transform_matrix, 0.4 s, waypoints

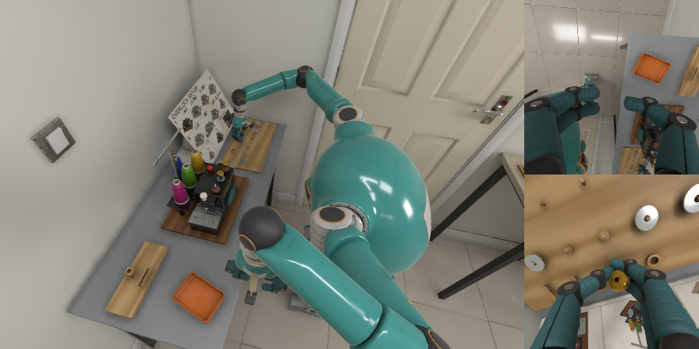R 555 -323 45, 1 -1 -100, 24 97 0, 0, tips 0 -4 143, 12 6 145, -12 5 146. L 233 412 313, 1 0 -100, 100 8 1, 30, tips 0 24 129, 12 -23 131, -12 -23 131. Base. Camera 179 618 918, 17 -64 -75, -95 -30 4
right matrix: -0.970 0.242 0.010 0.555 0.242 0.970 -0.006 -0.323 -0.011 -0.003 -1.000 0.045; gripper: 0.000; thumb: 0.000 -0.004 0.143; index: 0.012 0.006 0.145; middle: -0.012 0.005 0.146
left matrix: -0.081 0.997 0.009 0.233 0.997 0.081 0.000 0.412 -0.001 0.009 -1.000 0.313; gripper: 0.030; thumb: 0.000 0.024 0.129; index: 0.012 -0.023 0.131; middle: -0.012 -0.023 0.131
base: 0.000 0.000 0.000

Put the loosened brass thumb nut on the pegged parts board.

right matrix: -0.969 0.241 0.049 0.555 0.243 0.969 0.042 -0.323 -0.038 0.052 -0.998 0.043; thumb: 0.000 -0.001 0.142; index: 0.012 0.003 0.144; middle: -0.012 0.001 0.144
left index: 0.012 -0.022 0.131; middle: -0.012 -0.022 0.131
